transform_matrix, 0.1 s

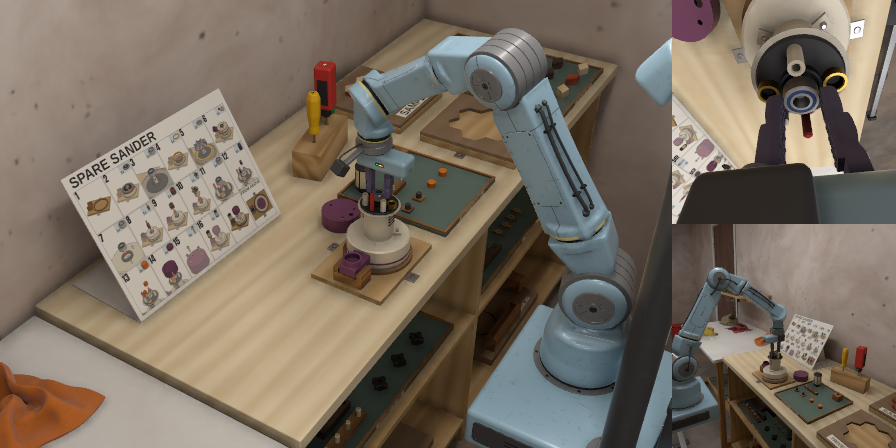R 525 -54 991, 0 -1 -100, -100 0 0, 26. Base. Camera -183 1172 1948, 44 -67 -60, -84 -54 -1
matrix: 0.000 -1.000 -0.001 0.525 -1.000 0.000 -0.005 -0.054 0.005 0.001 -1.000 0.991; gripper: 0.026
base: 0.000 0.000 0.000

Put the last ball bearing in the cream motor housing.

matrix: -0.001 -1.000 -0.001 0.525 -1.000 0.001 -0.005 -0.054 0.005 0.001 -1.000 0.986; gripper: 0.000
